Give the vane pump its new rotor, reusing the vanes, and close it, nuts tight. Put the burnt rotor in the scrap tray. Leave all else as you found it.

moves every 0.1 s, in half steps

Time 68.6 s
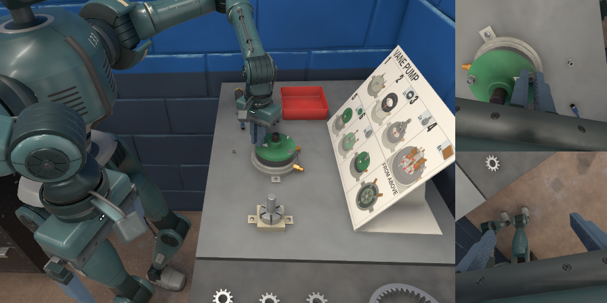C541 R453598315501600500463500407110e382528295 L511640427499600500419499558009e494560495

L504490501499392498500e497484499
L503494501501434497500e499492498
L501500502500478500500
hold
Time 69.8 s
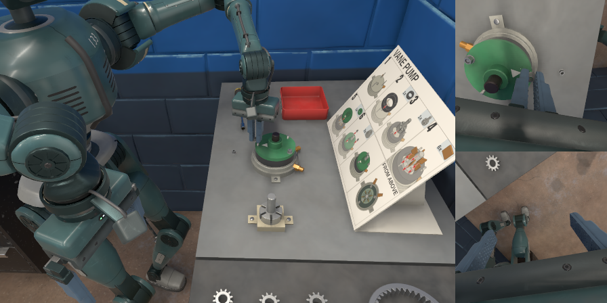C541 R453598316501600500463500407110e382528295 L509636426500600500412500547009e493558495

L476500492500604500500e502496493
L476500492500610500500e502498493
L476500492500612500500e501500497
L476500492500612500500e502502495
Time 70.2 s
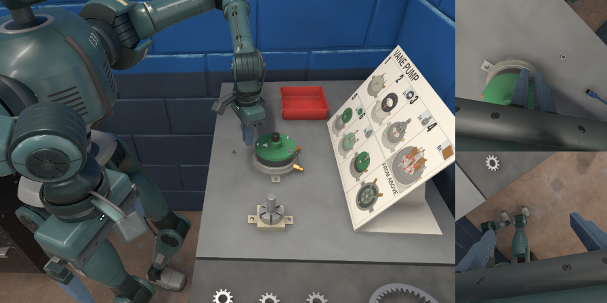C541 R453598315501600500463500407110e382528295 L504636424500600500475500597009e493558495

L476500492500612500500e502502495
L473504491500612500500e504502492
L473518491500612500500e505510492
L475534490499612498500e508516486
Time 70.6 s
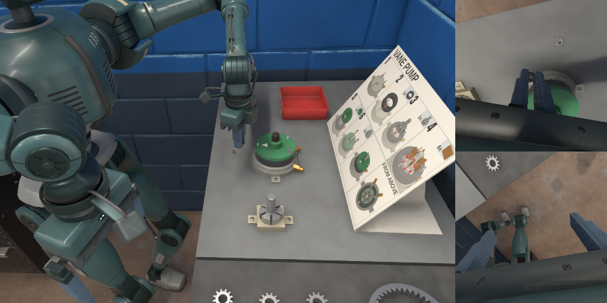C541 R453598315501600500463500407110e382528295 L498638422500600500557500582009e494559493

L478558491499606498500e510524481
L478574491500598500500e513532476
L483572494500580500500e511534477
L488556496499560498500e508524480
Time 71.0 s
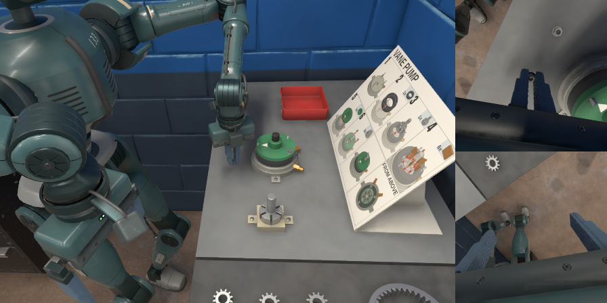C541 R453598315501600500463500407110e382528295 L493652420500600500597500523009e497565488

L492534496500536500500
L496516499500516500500
hold
hold
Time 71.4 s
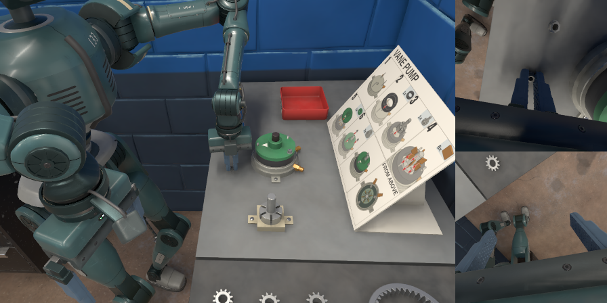C541 R453598316501600500463500407110e382527295 L492657420500600500600500505009e497567486

L498502501
L498500501500500500511
hold
hold
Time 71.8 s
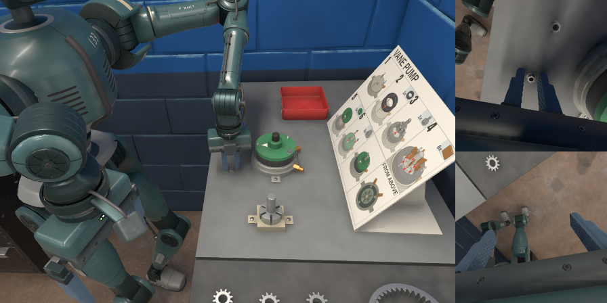C541 R453598315501600500463500407110e382528295 L492657420500600500600500504020e497567486

L500498500
L502494499501500502500
L506478500500508500500
L517456500500518500500
